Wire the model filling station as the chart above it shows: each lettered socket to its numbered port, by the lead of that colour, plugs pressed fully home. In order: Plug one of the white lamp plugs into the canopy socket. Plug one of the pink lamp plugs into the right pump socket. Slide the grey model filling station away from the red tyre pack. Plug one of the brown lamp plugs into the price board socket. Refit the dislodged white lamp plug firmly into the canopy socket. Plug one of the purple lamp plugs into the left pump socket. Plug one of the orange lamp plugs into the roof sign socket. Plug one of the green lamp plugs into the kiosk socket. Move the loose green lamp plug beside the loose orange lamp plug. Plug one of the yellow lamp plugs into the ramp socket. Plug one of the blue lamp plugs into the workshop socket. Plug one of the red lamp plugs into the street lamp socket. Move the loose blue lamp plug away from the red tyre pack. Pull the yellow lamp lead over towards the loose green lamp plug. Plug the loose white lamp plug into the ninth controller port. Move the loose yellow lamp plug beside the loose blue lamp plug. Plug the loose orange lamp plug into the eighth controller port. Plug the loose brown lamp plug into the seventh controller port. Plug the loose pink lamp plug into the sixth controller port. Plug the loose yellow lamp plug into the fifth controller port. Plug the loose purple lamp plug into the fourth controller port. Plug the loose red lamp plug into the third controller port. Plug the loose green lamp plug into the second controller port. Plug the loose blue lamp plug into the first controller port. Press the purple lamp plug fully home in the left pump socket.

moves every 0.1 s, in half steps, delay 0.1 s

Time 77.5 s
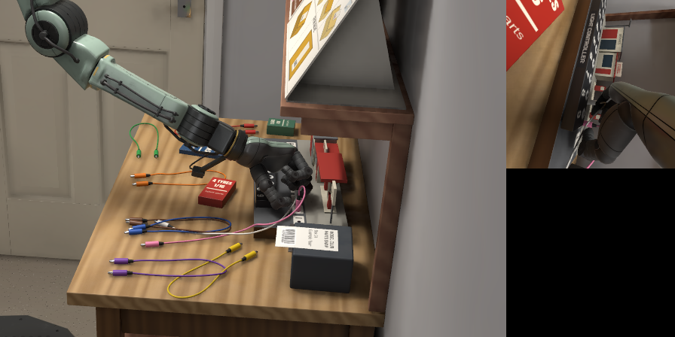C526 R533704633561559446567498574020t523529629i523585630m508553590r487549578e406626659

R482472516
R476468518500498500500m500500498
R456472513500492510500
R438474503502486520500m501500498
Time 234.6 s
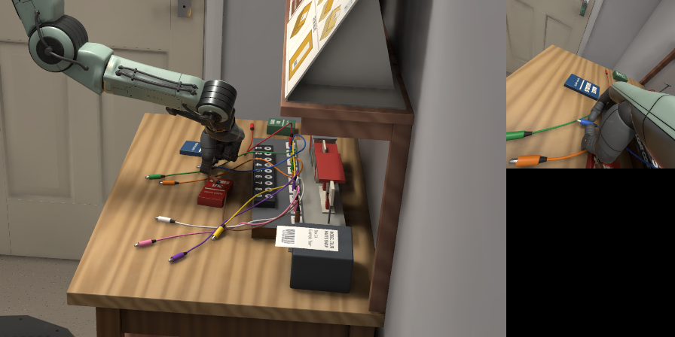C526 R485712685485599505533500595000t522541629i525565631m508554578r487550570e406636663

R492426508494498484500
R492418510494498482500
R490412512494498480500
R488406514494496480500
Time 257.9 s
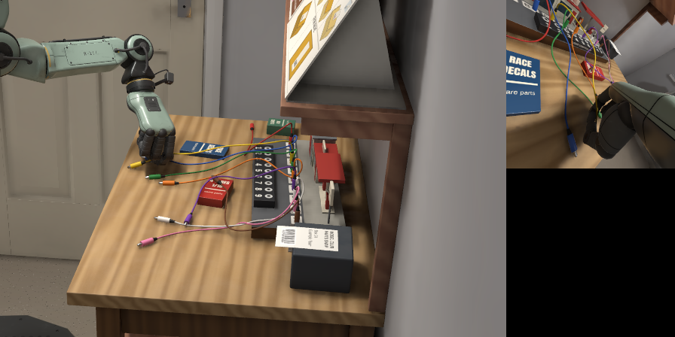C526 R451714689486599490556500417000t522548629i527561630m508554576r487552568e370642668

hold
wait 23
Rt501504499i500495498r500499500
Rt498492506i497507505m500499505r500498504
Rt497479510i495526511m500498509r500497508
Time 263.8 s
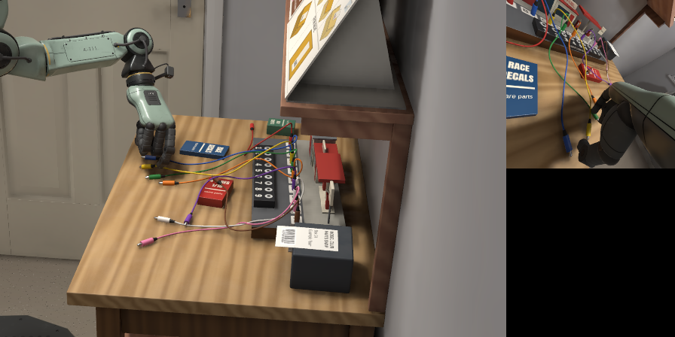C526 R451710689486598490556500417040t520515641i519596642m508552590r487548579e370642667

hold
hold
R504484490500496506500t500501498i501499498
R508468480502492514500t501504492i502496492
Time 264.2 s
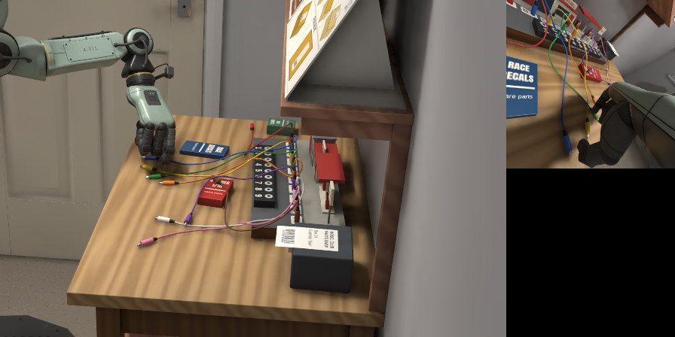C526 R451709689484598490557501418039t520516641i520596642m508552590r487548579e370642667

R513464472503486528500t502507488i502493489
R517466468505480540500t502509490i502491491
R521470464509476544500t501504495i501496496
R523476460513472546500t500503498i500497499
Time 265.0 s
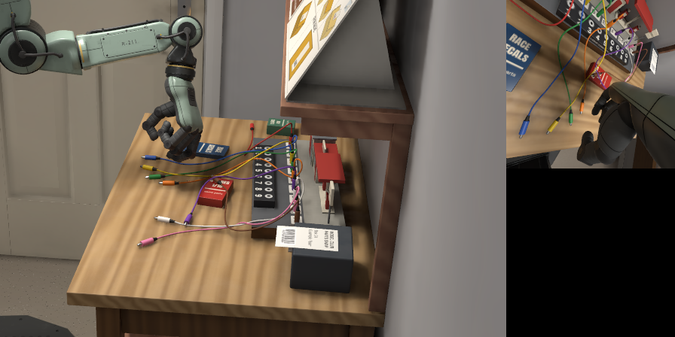C526 R457697673436576491568551448024t522526629i522585630m508552590r487548579e386641672

R521490450537458535500i500499500
R521492448541456531500t500501500i500501500
R519492448546456525500i500501500
R519494448548456517500
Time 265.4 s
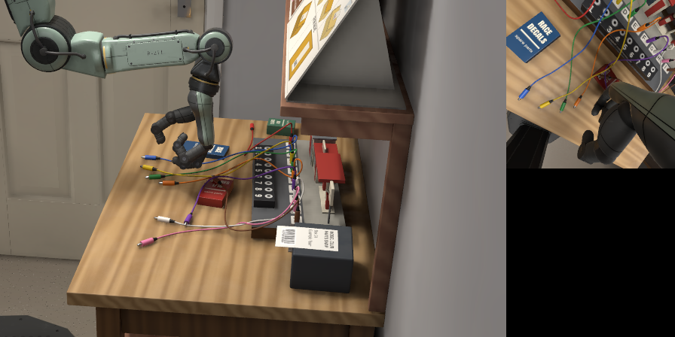C526 R462694660420559487559580496022t522528629i522585630m508552590r487548579e404636667

R517496448550458509500
R515498450552458503500
R515500448552458495500
R515502448552460487500
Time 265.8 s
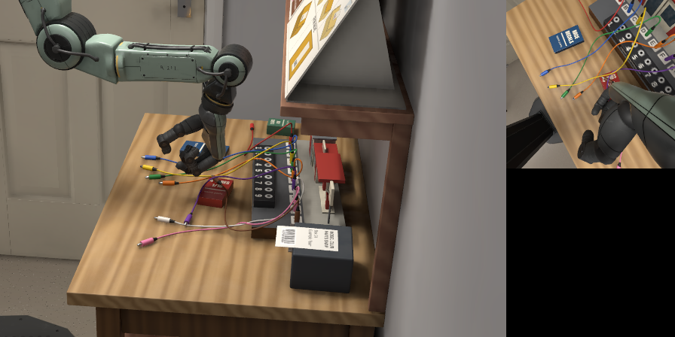C526 R465694648423562485549574546022t522528629i523585630m508552590r487548579e413632659

R513504448552460481500
R511506448550462473500
R509510448547464467500
R507516448545466461500
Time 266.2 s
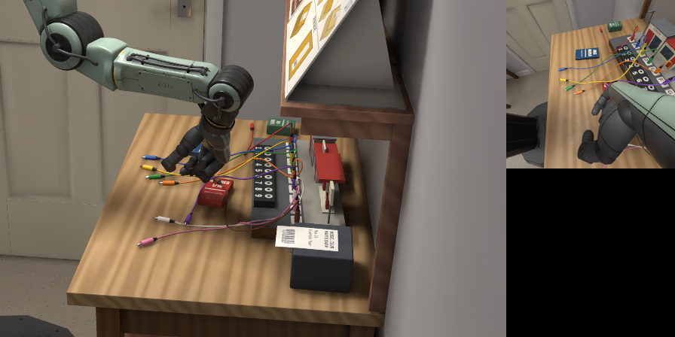C526 R469695639437577490542544579022t522528629i523585630m508552590r487548579e416630651

R505522450539468459500
R503524456531474459500
R503528464523480464500
R499532472516486474500
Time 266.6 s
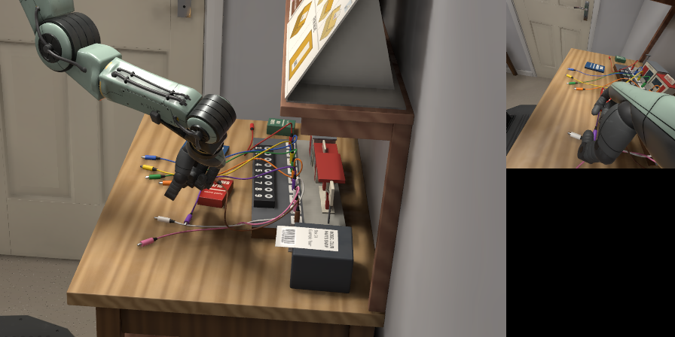C526 R471702628467594505529505596022t522528629i523585630m508552590r487548579e416627640

R500528482508494486500
R502516492502498494500
hold
R500500500
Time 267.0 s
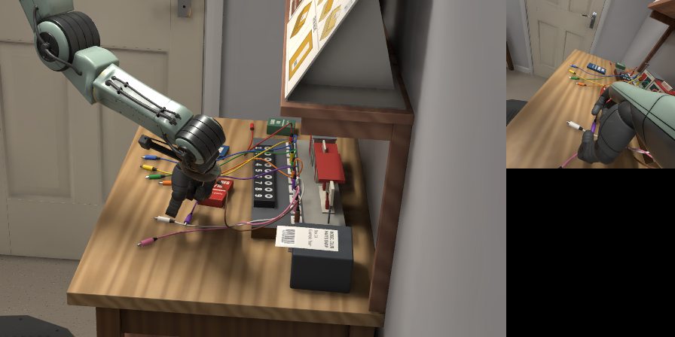C526 R472706625473596508526499597022t522528629i523585630m508552590r487548579e417625637

hold
hold
hold
R492516504t500503500i500497500
R484530508t500505500i500495500
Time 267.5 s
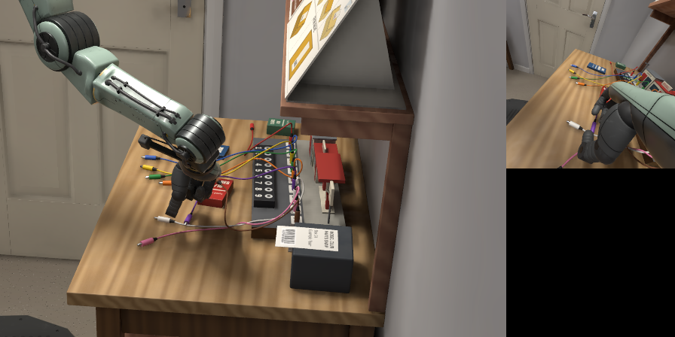C526 R471706625474596507526500597022t522528629i523585630m508552590r487548579e416626637

R480534510
R482532508498502500500i501495500
R488532506i501495500
R494530502t500501500i500495500
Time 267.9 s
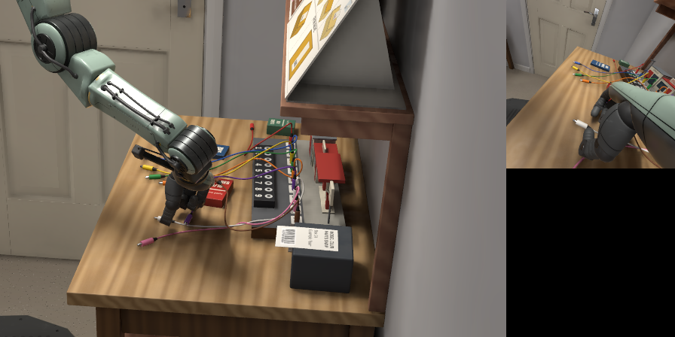C526 R468713627473596507526500596014t522532629i523580630m508552590r487548579e415627638

R498516500t500502500i500495500
Rt500504500i500495500
R500500500i501495500
Rt500504500i500495500
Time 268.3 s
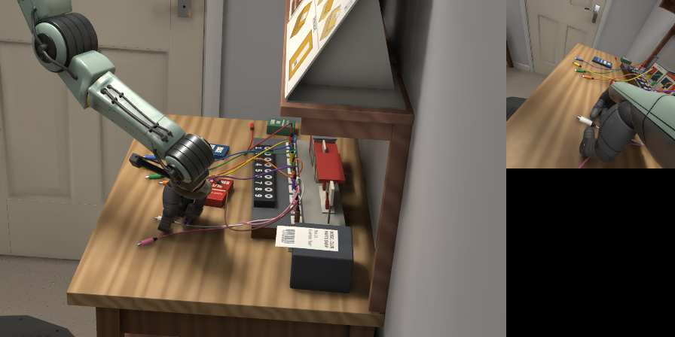C526 R467717628473596507527500596008t522536629i524573631m508552590r487548579e415626637

Rt500503500i500495500
Rt500503500i500495500
Rt500503500i500495500
Rt500504500i500495500
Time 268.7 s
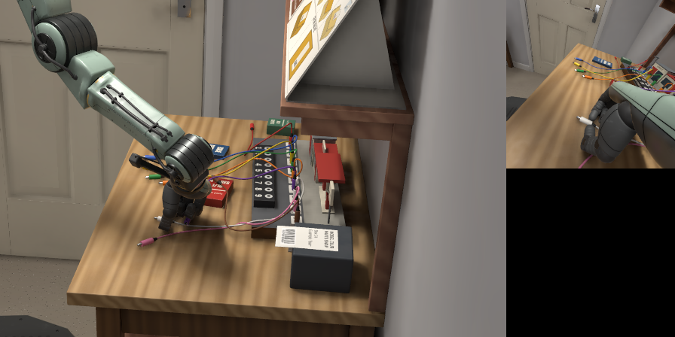C526 R467717628473596507527501596001t522539629i525567631m508552590r487548579e415626637

Rt500505500i500499500
Rt500501499i500498499
Rt501503498i501496497m500500497r500500498
Rm500500496r500500496
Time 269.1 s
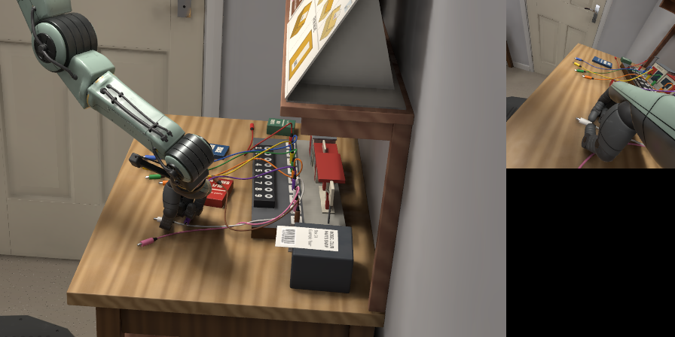C526 R467717628474596507527501596000t522542629i525566632m508552590r487548579e415626637

Rt501504498i501495498
Rm500500496r500500496
Rt500505498m500500496r500500497
R500496496t501507497i502493496m500500496r500500497
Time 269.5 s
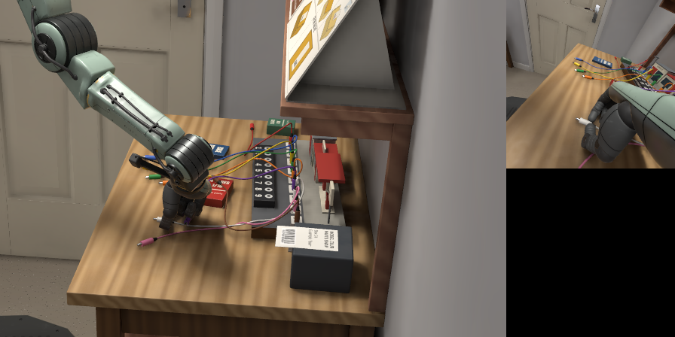C526 R467717628473596507527501596000t522541629i525565631m508553585r487548575e415626637

R502490490500502500500t501508497m500500496r500501497
R508476482500510496500i501492495m500500496r500501497
R512464476498518492500t500506498i500494497r500501497
R520458480494526486500t500505498m500501497r500501497
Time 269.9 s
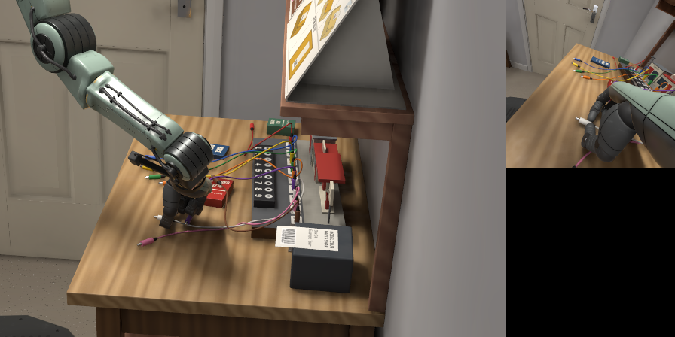C526 R468713625476597508532500595000t522542629i525564631m508553579r487549571e412628637

R528458485492530480500
R534458489488530476500t501507497i501493496m500501498r500501498
R542456497484532474500i501492495r500502499
R548456505481532472500t501508496
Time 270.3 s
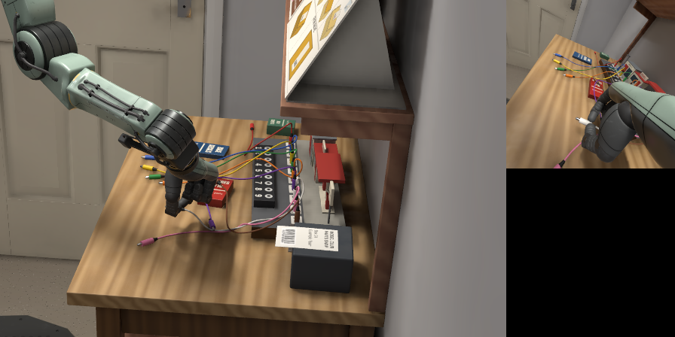C526 R474705621490599505549501587000t522542629i525564632m508554577r487550568e404633642

R558454513477536470500
R572450525473544470500
R581452535469548471500
R579460541467544473500
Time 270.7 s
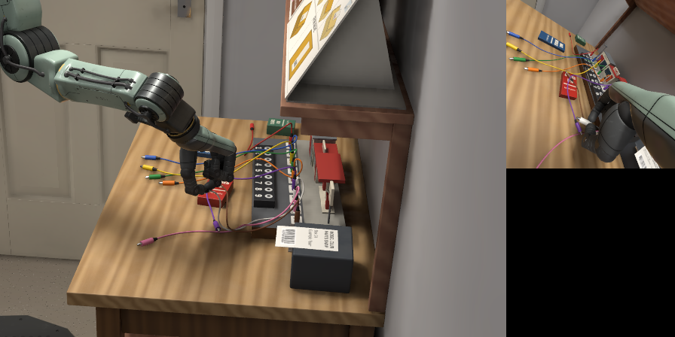C526 R491693624511598484576502566000t522542629i525564631m508554576r487552567e391639657

R573466541468538475500
R563474537468528479500
R551480533466520481500
R545484529466516481500
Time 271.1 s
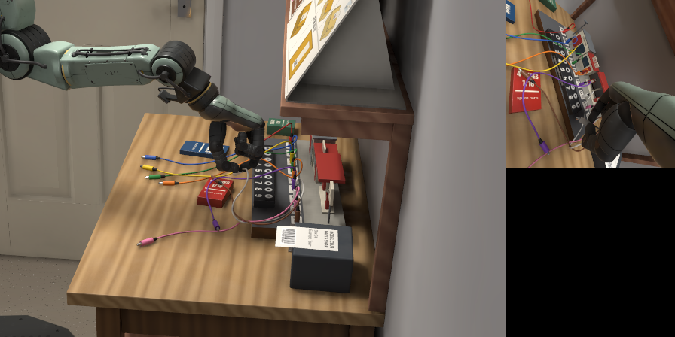C526 R506686631519588457590502543000t522542629i525564631m508554576r487552567e387640664

R538490525468512483500
R534496521468510487500
R532502517468508489500
R530516511470506489500
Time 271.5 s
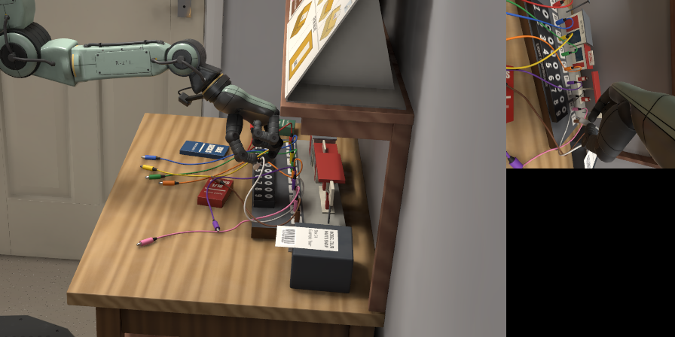C526 R514684635522573435594501534000t522542629i525564631m508554576r487552567e389640667

R526528508474504488500
R520536502482502492500
R512538496490500496500
R506526496
